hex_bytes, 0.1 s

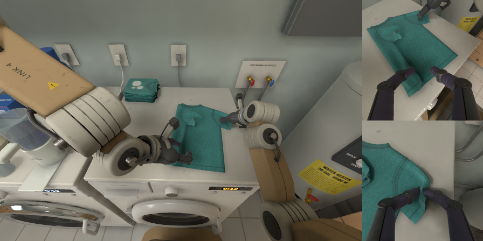R 212 465 455, -9 77 64, 99 1 13, 3, tips 0 -12 142, 0 8 142. L 4 386 250, 48 73 48, 71 -1 -70, 30, tips 0 23 146, 0 -23 147. Base. Head 3 46. Camera 478, 0 72 69, 100 0 0

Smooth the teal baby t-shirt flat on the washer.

7FA7EF7FE800800800FFF800800800800819819800800800800800800C37800800800800800800800800800800800
